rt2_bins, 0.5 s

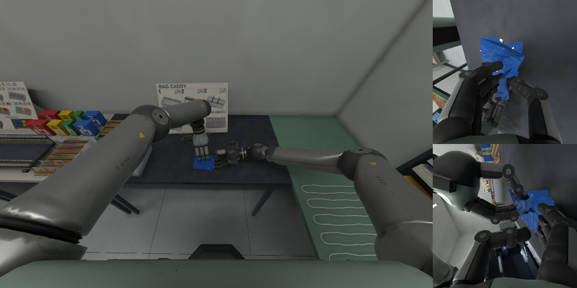R 565 27 833, 1 98 -21, 0 -21 -98, 19, tips 0 27 111, 23 64 147, 0 64 147, -23 64 147. L 591 63 794, -38 -14 -91, 92 0 -39, 0, tips 0 11 145, 23 -12 147, 0 -7 146, -23 -10 147. Base. Head 0 49. Camera 134 -1 1430, 66 0 -76, 0 -100 0

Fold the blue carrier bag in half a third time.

0 128 128 128 128 128 128 213 128 128 128 128 128 128 128 128 128 128 128 128 136 130 125 117 100 134 195 128 142 129 128 119 128 128 111 130 128 117 128 128 128 128 128 128
